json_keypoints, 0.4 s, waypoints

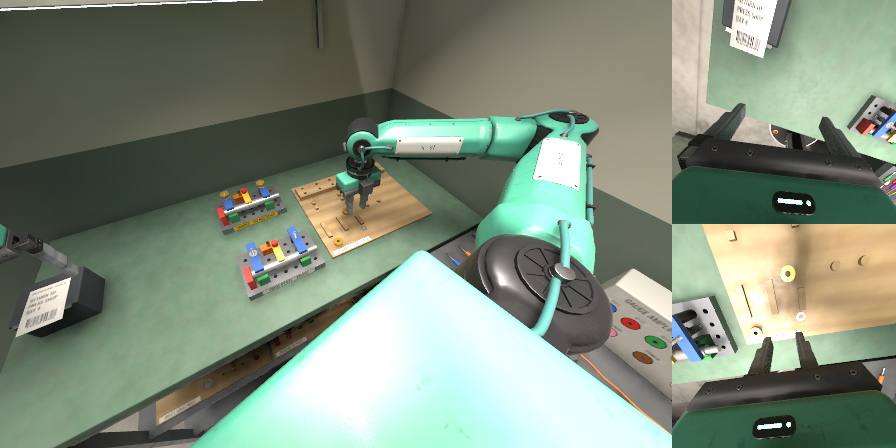R 437 -397 984, 0 0 -100, -19 -98 0, 34. L 566 237 1093, 0 0 -100, 0 -100 0, 110. Base. Head -40 48. Camera 114 -51 1439, 51 -43 -75, -64 -77 0
{"right": {"points": [437.9, -397.7, 1103.6, 442.5, -371.0, 983.7, 432.3, -423.6, 983.6]}, "left": {"points": [565.9, 237.4, 1212.8, 565.7, 172.5, 1092.8, 565.6, 302.5, 1092.8]}, "base": [0.0, 0.0, 0.000], "head": [-0.695, 0.843]}

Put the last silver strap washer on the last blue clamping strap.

{"right": {"points": [428.6, -436.3, 1043.6, 433.5, -410.2, 923.6, 422.8, -462.7, 923.7]}, "left": {"points": [566.6, 237.9, 1213.2, 566.6, 172.9, 1093.3, 566.5, 302.9, 1093.2]}}
